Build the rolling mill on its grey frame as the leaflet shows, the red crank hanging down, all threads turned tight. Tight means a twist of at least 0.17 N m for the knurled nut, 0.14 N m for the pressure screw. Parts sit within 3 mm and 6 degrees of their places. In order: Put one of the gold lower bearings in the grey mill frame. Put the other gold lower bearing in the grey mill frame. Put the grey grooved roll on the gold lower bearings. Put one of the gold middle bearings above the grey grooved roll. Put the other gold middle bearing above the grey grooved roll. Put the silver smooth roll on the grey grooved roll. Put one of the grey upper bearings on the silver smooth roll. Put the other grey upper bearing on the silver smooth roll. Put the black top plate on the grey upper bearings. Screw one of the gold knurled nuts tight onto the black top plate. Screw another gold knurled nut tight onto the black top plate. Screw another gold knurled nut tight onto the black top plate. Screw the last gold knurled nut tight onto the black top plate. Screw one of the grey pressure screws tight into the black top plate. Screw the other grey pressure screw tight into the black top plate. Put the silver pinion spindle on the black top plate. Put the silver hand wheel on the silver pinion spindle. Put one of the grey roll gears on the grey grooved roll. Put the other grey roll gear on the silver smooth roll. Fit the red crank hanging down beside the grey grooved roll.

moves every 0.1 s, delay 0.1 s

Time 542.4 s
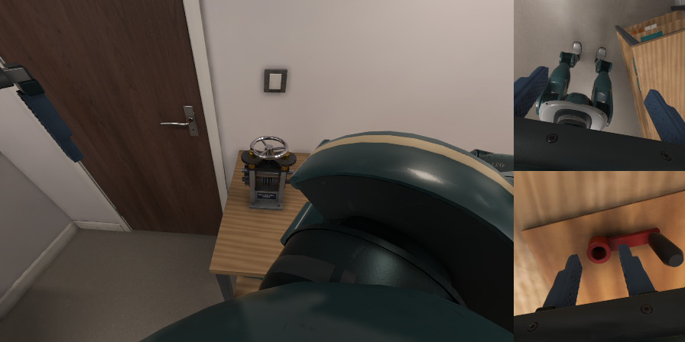C541 R639635351500600500493500600043e601544296 L434533286500600500558500581110e405491219 E446541

R500506500
R500503500
hold
R500500500
R500499500500500500469
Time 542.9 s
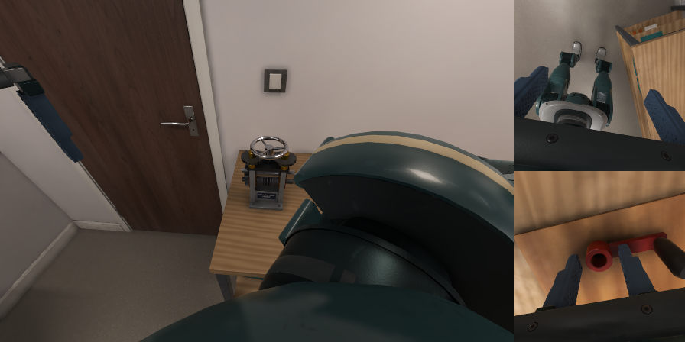C541 R639638351500600500493500600043e601546297 L434533286500600500558500581110e405491219 E446541

hold
R500500500
hold
hold
hold
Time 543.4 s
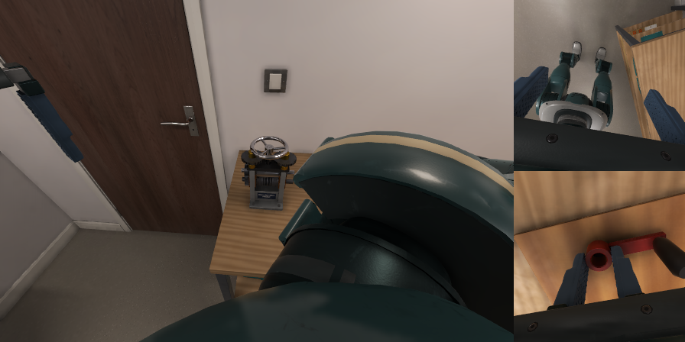C541 R639637351500600500493500600028e601546297 L434533286500600500558500581110e405491219 E446541

R498496500499501501500
R494492501499503503500
R484488504499507507500
R474486506498512511500
R462487508497517517500
R451488511496522522500
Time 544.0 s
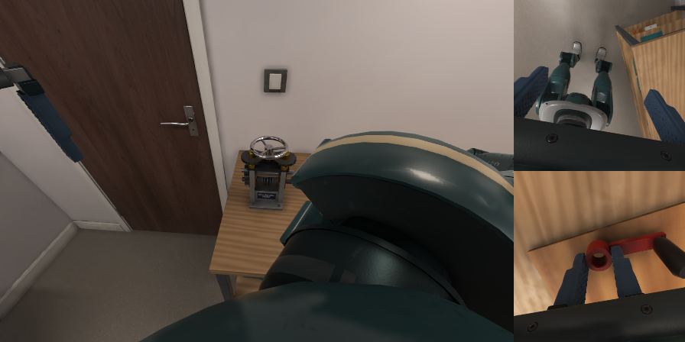C541 R630632353487599498507503600027e601543298 L434533286500600500558500581110e405491219 E446541

R446489512495525524500
R444490513493525525500
R444490512490524525500
R444489512488523525500e499516502
R445489512486521525500
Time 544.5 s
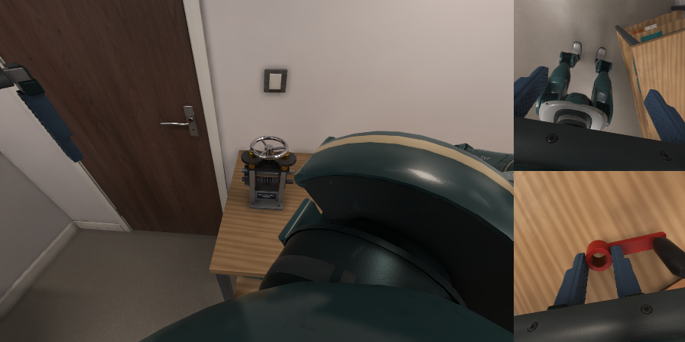C541 R600627359445583500544529585027e600548299 L434533286500600500558500581110e405491219 E446541

R445489512484520526500
R445489512482518526500
R446489513481516525500
R447490513480514525500
R448492512478512525500
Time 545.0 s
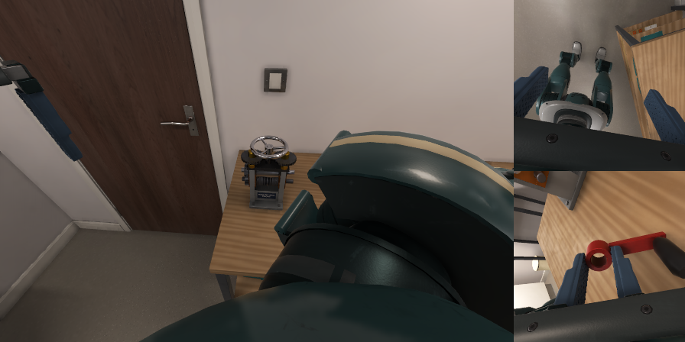C541 R570620366413549503544574551027e598558302 L434533286500600500558500581110e405491219 E446541

R448493512477509525500
R450494512477507525500
R454495511480506522500
R460496509483505517500
R469497506489504511500
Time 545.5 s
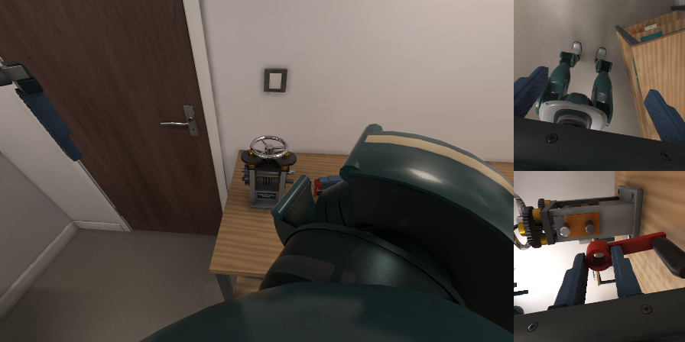C541 R543617372400508505509599509027e591571307 L434533286500600500558500581110e405491219 E446541

R477498504494502506500
R485499502497501503500
R492500501
hold
hold
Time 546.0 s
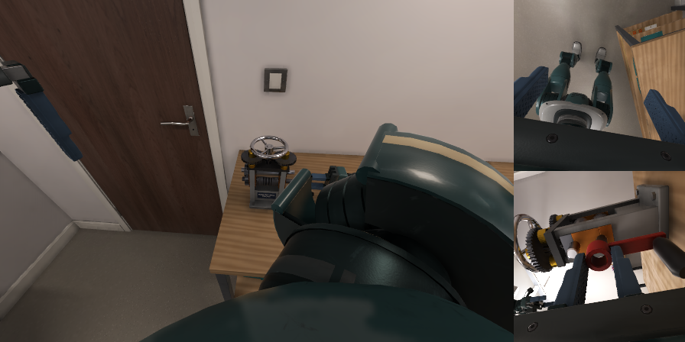C541 R533616374400500508500600500027e590574307 L434533286500600500558500581110e405491219 E446541

R500500500
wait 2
R499500499
R498500499
R496501498
R495501497500499499500
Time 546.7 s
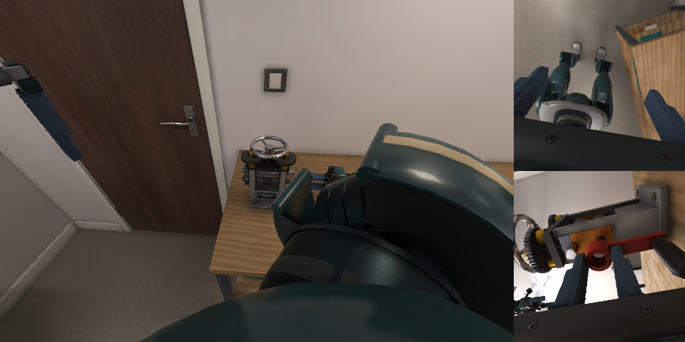C541 R532617373400500508500600500027e590574307 L434533286500600500558500581110e405491219 E446541

R495501497
R497501499
hold
R499500500
hold
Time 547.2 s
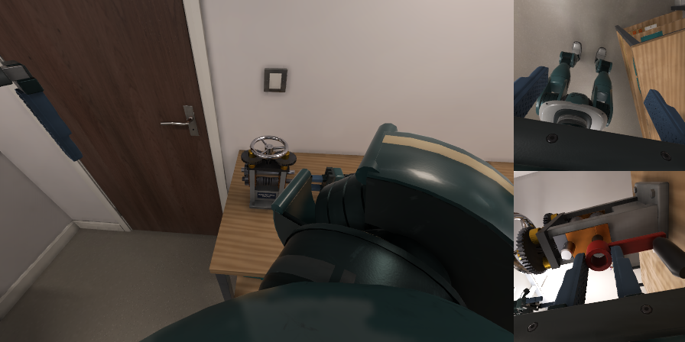C541 R531617373400501507501600500027e590574307 L434533286500600500558500581110e405491219 E446541

hold
hold
R500498499501501500500
R499498499
R497498499
R495499500
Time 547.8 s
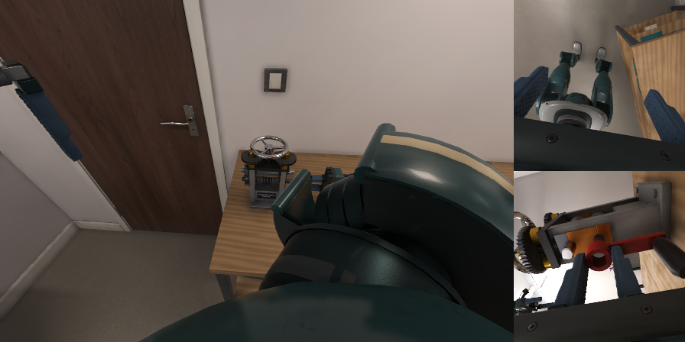C541 R530617372400501508501600501027e590574306 L434533286500600500558500581110e405491219 E446541

R495500501
R495500500
R494500500
R494499500e498504498
R493498500
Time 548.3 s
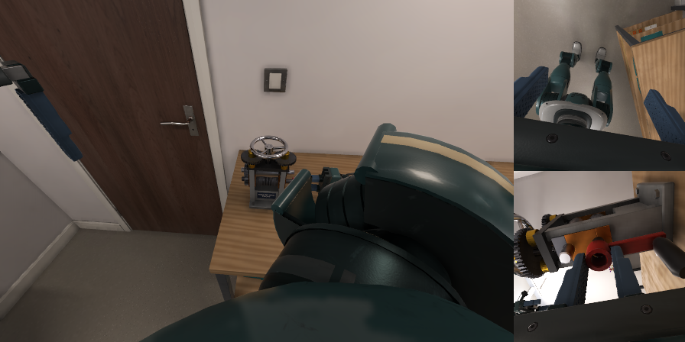C541 R527617373400502508502600501027e590575306 L434533286500600500558500581110e405491219 E446541

R494498500
R494499500
R494499500
R494498500
R494498500e498504498
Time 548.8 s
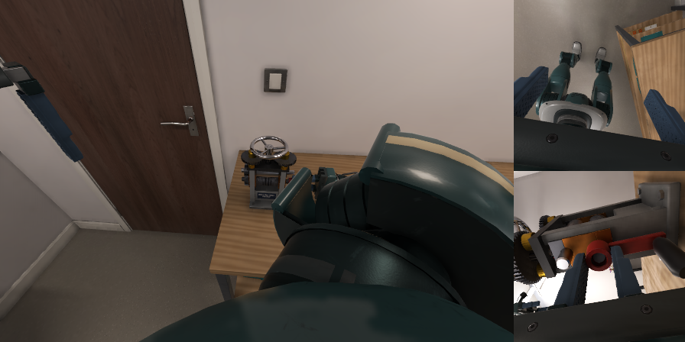C541 R524617373400502508502600501027e589576306 L434533286500600500558500581110e405491219 E446541

R494499500e498505497
R494499499e498504498
R495499499e499503499
R495499499e499503499
R500499499
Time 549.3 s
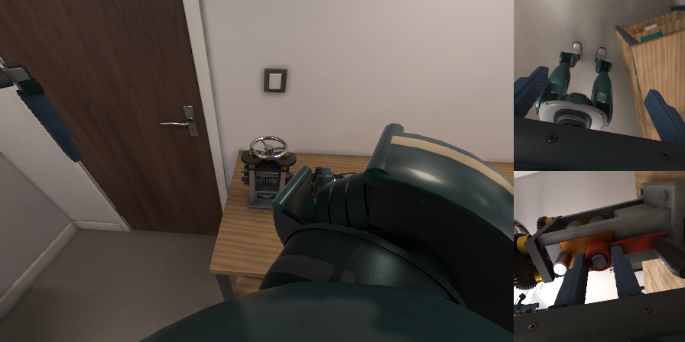C541 R522617373400501508501600501027e588578305 L434533286500600500558500581110e404491219 E446541

hold
hold
hold
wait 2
R500499499500500500510
R500499499500500500508
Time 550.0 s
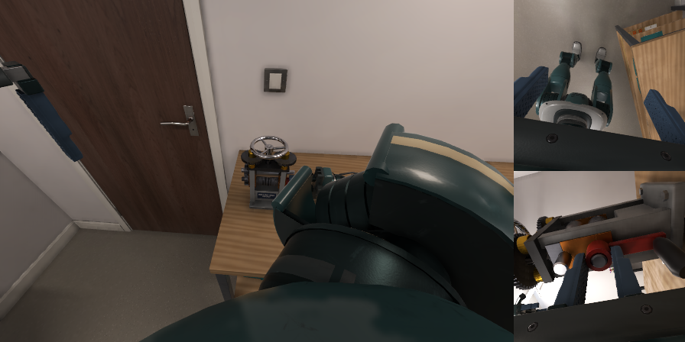C541 R522617373400502508502600501028e589578305 L434533286500600500558500581110e405491219 E446541

hold
hold
R502501500
R506500500
R512499499500500500506
